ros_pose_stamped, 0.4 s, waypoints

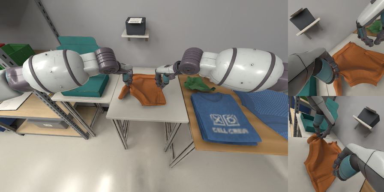R 708 -104 138, 5 3 -100, 82 57 6, 0, tips 21 48 152, 30 69 155, 6 68 154. L 727 99 140, 5 -1 -100, -97 25 -5, 0, tips 22 -52 152, 31 -69 155, 6 -65 152. Base. Head 0 48. Camera 217 0 584, 67 0 -74, 0 -100 0
right_pose: {position: {x: 0.7080, y: -0.1040, z: 0.1376}, orientation: {x: 0.462, y: 0.886, z: 0.025, w: 0.016}}
right_gripper: {position: 0.0001}
right_thumb: {thumb_x: 0.0209, thumb_y: 0.0478, thumb_z: 0.1525}
right_index: {index_x: 0.0300, index_y: 0.0687, index_z: 0.1546}
right_middle: {middle_x: 0.0061, middle_y: 0.0679, middle_z: 0.1540}
left_pose: {position: {x: 0.7272, y: 0.0992, z: 0.1404}, orientation: {x: -0.612, y: 0.790, z: -0.021, w: 0.017}}
left_gripper: {position: 0.0000}
left_thumb: {thumb_x: 0.0223, thumb_y: -0.0517, thumb_z: 0.1516}
left_index: {index_x: 0.0305, index_y: -0.0692, index_z: 0.1545}
left_middle: {middle_x: 0.0064, middle_y: -0.0649, middle_z: 0.1523}
base: {forward: 0.0000, left: 0.0000, turn_left: 0.000}
head: {pan: 0.001, tilt: 0.839}

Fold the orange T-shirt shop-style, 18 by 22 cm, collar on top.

right_pose: {position: {x: 0.6985, y: -0.0858, z: 0.1109}, orientation: {x: 0.499, y: 0.867, z: 0.017, w: 0.011}}
right_gripper: {position: 0.0130}
right_thumb: {thumb_x: 0.0213, thumb_y: 0.0421, thumb_z: 0.1528}
right_index: {index_x: 0.0299, index_y: 0.0737, index_z: 0.1544}
right_middle: {middle_x: 0.0062, middle_y: 0.0736, middle_z: 0.1542}
left_pose: {position: {x: 0.7261, y: 0.1006, z: 0.1273}, orientation: {x: -0.612, y: 0.790, z: -0.021, w: 0.017}}
left_thumb: {thumb_x: 0.0250, thumb_y: -0.0741, thumb_z: 0.1420}
left_index: {index_x: 0.0291, index_y: -0.0509, index_z: 0.1469}
left_middle: {middle_x: 0.0063, middle_y: -0.0606, middle_z: 0.1500}
base: {forward: 0.0000, left: 0.0002, turn_left: 0.000}
